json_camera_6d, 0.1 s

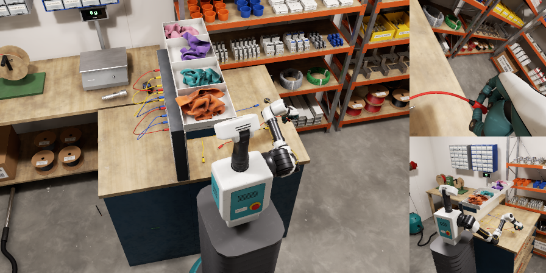R 469 -86 2211, 10 67 73, 72 -56 41, 0, tips 17 36 105, 19 57 107, 7 45 63, -10 42 56, -22 42 51. Base. Camera 1691, -3 -68 -73
{"arm": {"position": [0.469, -0.086, 2.211], "rotation": [-0.689, -0.483, 0.540, 0.717, -0.562, 0.413], "gripper": 0.000, "thumb": [0.017, 0.036, 0.105], "index": [0.019, 0.057, 0.107], "middle": [0.007, 0.045, 0.063], "ring": [-0.010, 0.042, 0.056], "little": [-0.022, 0.042, 0.051]}, "base": [0.000, 0.000, 0.000]}

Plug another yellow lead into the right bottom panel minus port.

{"arm": {"position": [0.482, -0.051, 2.185], "rotation": [-0.783, -0.406, 0.471, 0.614, -0.628, 0.479], "gripper": 0.000, "thumb": [0.019, 0.048, 0.099], "index": [0.021, 0.046, 0.101], "middle": [0.007, 0.045, 0.062], "ring": [-0.011, 0.042, 0.056], "little": [-0.021, 0.041, 0.052]}, "base": [0.000, 0.000, 0.000]}
